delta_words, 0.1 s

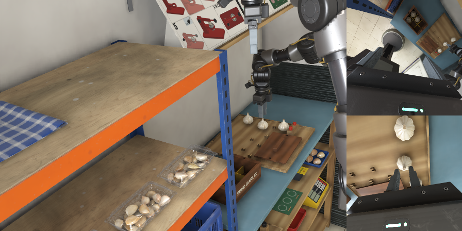R 328 872 1628, 0 100 0, 60 0 80, 24. L 199 348 1103, 0 100 0, 17 0 99, 110. Base. Camera 1811, -6 45 89, 99 12 0

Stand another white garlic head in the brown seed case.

R down 21 tipaway 0 L away 1
